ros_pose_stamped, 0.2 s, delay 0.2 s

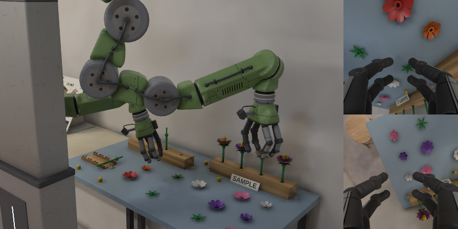R 359 -469 1014, 0 0 -100, 37 93 0, 43, tips 18 -30 147, 18 29 146, -18 29 146, -18 -29 146. L 377 -39 873, 15 -28 -95, 88 47 0, 26, tips 18 21 147, 18 -21 147, -18 -21 146, -18 21 147. Base. Camera -666 -940 1453, 75 59 -29, 62 -78 1
right_pose: {position: {x: 0.3595, y: -0.4688, z: 1.0140}, orientation: {x: 0.188, y: 0.982, z: -0.002, w: 0.001}}
right_gripper: {position: 0.0429}
right_thumb: {thumb_x: 0.0184, thumb_y: -0.0298, thumb_z: 0.1468}
right_index: {index_x: 0.0184, index_y: 0.0291, index_z: 0.1463}
right_middle: {middle_x: -0.0184, middle_y: 0.0292, middle_z: 0.1463}
right_ring: {ring_x: -0.0184, ring_y: -0.0290, ring_z: 0.1463}
left_pose: {position: {x: 0.3766, y: -0.0390, z: 0.8729}, orientation: {x: 0.509, y: 0.845, z: -0.084, w: 0.139}}
left_gripper: {position: 0.0259}
left_thumb: {thumb_x: 0.0184, thumb_y: 0.0208, thumb_z: 0.1469}
left_index: {index_x: 0.0184, index_y: -0.0211, index_z: 0.1466}
left_middle: {middle_x: -0.0184, middle_y: -0.0212, middle_z: 0.1465}
left_ring: {ring_x: -0.0184, ring_y: 0.0209, ring_z: 0.1467}
base: {forward: 0.0000, left: 0.0000, turn_left: 0.000}

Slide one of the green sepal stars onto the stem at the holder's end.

right_pose: {position: {x: 0.3596, y: -0.4692, z: 1.0138}, orientation: {x: 0.188, y: 0.982, z: -0.002, w: 0.001}}
right_gripper: {position: 0.0428}
right_thumb: {thumb_x: 0.0184, thumb_y: -0.0301, thumb_z: 0.1468}
right_index: {index_x: 0.0184, index_y: 0.0296, index_z: 0.1457}
right_middle: {middle_x: -0.0184, middle_y: 0.0296, middle_z: 0.1457}
right_ring: {ring_x: -0.0184, ring_y: -0.0296, ring_z: 0.1458}
left_pose: {position: {x: 0.3198, y: -0.0769, z: 0.8673}, orientation: {x: 0.687, y: 0.723, z: -0.052, w: 0.055}}
left_thumb: {thumb_x: 0.0184, thumb_y: 0.0209, thumb_z: 0.1469}
left_index: {index_x: 0.0184, index_y: -0.0212, index_z: 0.1465}
left_middle: {middle_x: -0.0184, middle_y: -0.0209, middle_z: 0.1468}
left_ring: {ring_x: -0.0184, ring_y: 0.0209, ring_z: 0.1469}
